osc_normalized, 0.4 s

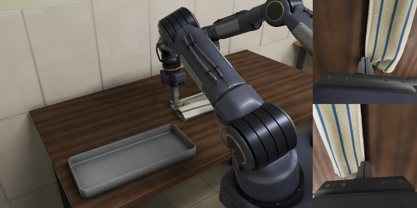R 597 -105 25, -18 -1 -98, 98 6 -18, 2. L 585 89 24, -17 -1 -98, -98 -6 17, 2. Base. Camera -273 611 603, 77 -39 -51, -47 -88 -3

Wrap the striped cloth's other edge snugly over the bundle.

[0.001, 0.001, 0.013, 0.000, 0.000, 0.000, 0.23, -0.001, 0.002, 0.016, 0.000, 0.000, 0.000, 0.24, 0.000, 0.000, 0.000]
